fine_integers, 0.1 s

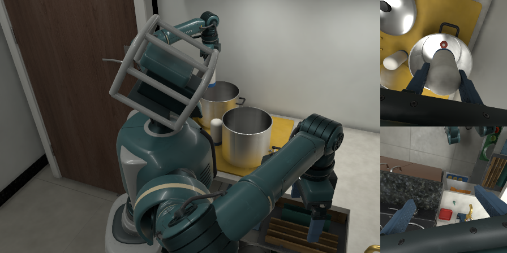R 327 -257 353, 0 0 -100, 0 100 0, 110. L 200 644 264, -1 1 -100, 41 91 0, 51. Base. Camera 91 -769 951, 1 82 -57, 100 -4 -4
32719,-25688,35273,-4,31415,8,11000,19993,64436,26387,-6545,-30651,-76,5092,0,0,0

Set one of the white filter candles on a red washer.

32717,-25709,35269,-4,31414,18,11000,19979,64448,25863,-6558,-30652,-74,3930,-15,-1,1
